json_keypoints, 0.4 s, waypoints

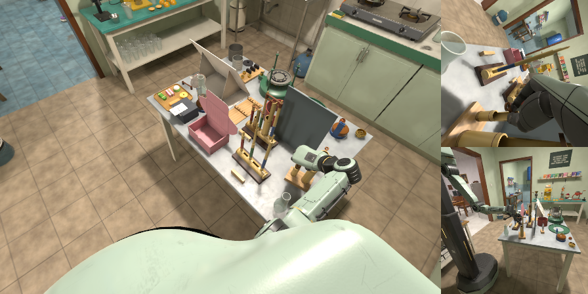R 244 -628 160, 18 -47 -86, 96 28 5, 0, tips 20 45 148, 23 67 150, 8 52 85, -13 48 75. Base. Head -39 55. Camera 86 -46 974, 45 -36 -82, -63 -78 0
{"arm": {"points": [222.0, -572.0, 263.3, 234.1, -631.1, 159.1, 253.3, -625.5, 160.1], "thumb": [19.9, 45.3, 147.9], "index": [22.7, 66.7, 149.7], "middle": [8.0, 52.1, 84.7], "ring": [-13.4, 48.5, 75.4]}, "base": [0.0, 0.0, 0.000], "head": [-0.680, 0.961]}

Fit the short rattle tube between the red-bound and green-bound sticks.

{"arm": {"points": [222.1, -572.3, 273.6, 234.1, -631.4, 169.5, 253.3, -625.9, 170.5], "thumb": [21.7, 60.0, 143.3], "index": [24.5, 52.9, 145.0], "middle": [8.0, 52.0, 78.0], "ring": [-13.4, 49.5, 70.2]}, "base": [0.1, 0.0, 0.000]}
